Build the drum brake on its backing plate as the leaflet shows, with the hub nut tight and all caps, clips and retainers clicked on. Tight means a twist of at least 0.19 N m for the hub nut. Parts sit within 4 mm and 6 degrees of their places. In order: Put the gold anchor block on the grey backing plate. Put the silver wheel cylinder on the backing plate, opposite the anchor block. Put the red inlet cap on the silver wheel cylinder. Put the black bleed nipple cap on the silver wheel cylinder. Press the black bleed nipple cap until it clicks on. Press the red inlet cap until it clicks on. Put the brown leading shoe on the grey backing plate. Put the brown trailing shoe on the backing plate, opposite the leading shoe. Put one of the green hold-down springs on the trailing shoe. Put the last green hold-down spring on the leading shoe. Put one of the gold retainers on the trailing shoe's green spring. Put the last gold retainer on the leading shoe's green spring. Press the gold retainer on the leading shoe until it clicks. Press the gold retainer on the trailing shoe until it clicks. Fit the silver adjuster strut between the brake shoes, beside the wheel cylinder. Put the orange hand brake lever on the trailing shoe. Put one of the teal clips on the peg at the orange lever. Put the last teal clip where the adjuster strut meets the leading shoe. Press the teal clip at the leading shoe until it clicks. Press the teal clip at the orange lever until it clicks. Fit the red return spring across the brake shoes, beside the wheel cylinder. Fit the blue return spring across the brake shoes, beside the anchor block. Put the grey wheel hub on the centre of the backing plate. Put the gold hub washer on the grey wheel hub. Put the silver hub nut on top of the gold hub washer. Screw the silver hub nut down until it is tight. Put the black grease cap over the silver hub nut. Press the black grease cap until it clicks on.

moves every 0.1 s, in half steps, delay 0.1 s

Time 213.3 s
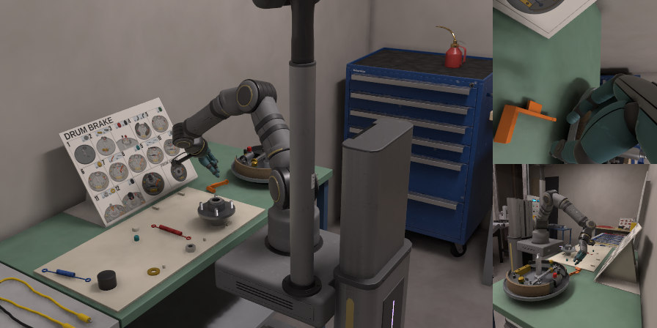C523 R470690697552586499501501600018t513518605i513560606m505537562e503610631

R499506511504550522500
R497504510504550522500
R497506510506550521500
R497506510509550521500
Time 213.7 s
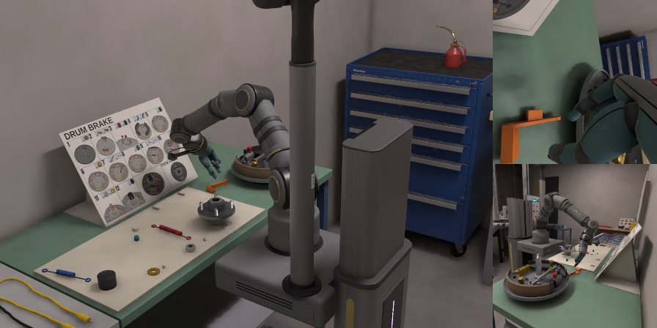C523 R470691699540591488527501596020t513516605i513562606m505537562e502613633

R497508510510550520500
R497508510510550520500
R499508508512550519500e497524515
R499508508512550519500
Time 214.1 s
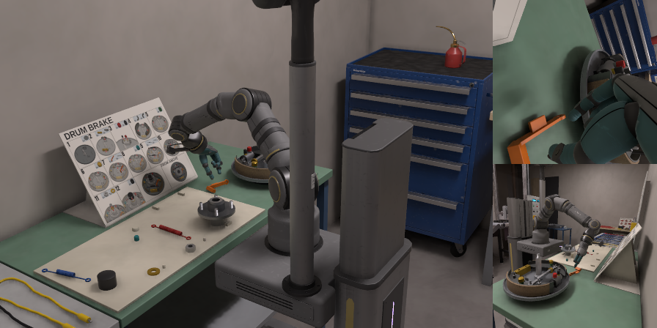C523 R469693700526595484551501586020t513516605i513562606m505537562e500617635

R499508508513550517500
R499512508515550516500
R498516507515548513500
R498514504513536510500
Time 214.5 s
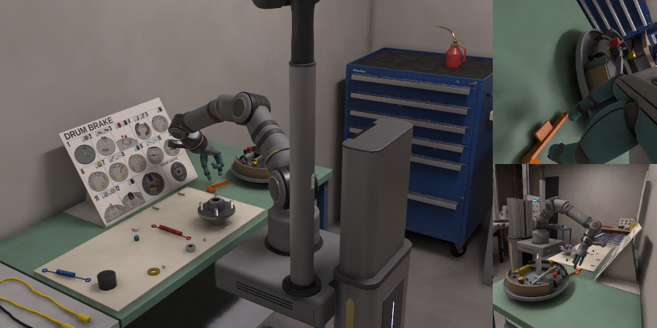C523 R468694701513598486571501570020t513516605i513562606m505537562e499620637

hold
hold
hold
hold
